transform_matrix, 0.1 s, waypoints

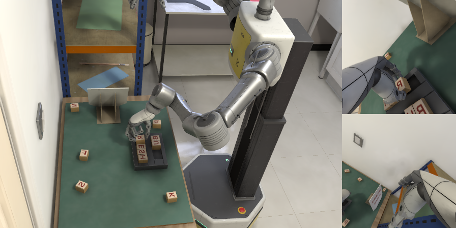R 536 3 567, 0 0 -100, 100 0 0, 104, tips 9 -10 133, 25 112 135, 7 113 135, -11 113 131. L 556 246 77, -12 21 -97, -99 -6 11, 33, tips 14 -25 134, 25 -75 135, 7 -75 135, -12 -47 60. Base. Camera 665 1360 1223, -15 -73 -66, -99 11 10
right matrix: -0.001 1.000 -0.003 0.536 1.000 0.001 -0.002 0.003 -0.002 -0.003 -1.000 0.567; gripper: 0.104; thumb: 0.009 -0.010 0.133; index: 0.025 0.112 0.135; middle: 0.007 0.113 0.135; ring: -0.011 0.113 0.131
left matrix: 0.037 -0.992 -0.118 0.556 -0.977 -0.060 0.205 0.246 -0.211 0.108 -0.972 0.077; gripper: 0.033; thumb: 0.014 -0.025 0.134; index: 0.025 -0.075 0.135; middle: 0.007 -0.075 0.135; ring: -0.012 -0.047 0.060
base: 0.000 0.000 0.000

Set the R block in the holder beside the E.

right matrix: -0.001 1.000 -0.002 0.536 1.000 0.001 -0.001 0.003 -0.001 -0.002 -1.000 0.567
left matrix: 0.028 -0.993 -0.117 0.556 -0.978 -0.052 0.201 0.245 -0.205 0.108 -0.973 0.068; gripper: 0.019; thumb: 0.014 -0.041 0.131; index: 0.024 -0.067 0.134; middle: 0.006 -0.068 0.133; ring: -0.012 -0.046 0.060
base: 0.000 0.000 0.001
